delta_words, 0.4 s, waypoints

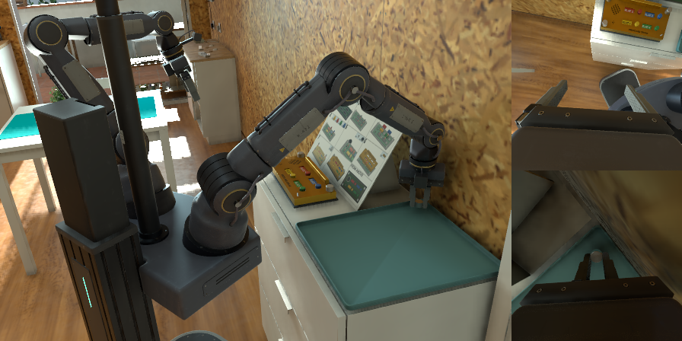R 408 641 1095, 5 99 13, 93 0 -36, 21. L -224 369 1387, 29 95 10, 32 0 -95, 110. Base. Camera 1493, -3 43 90, 100 7 0

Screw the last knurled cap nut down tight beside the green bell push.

R left 54 up 55 near 11 ccw 35 close 21 L right 0 B500500500
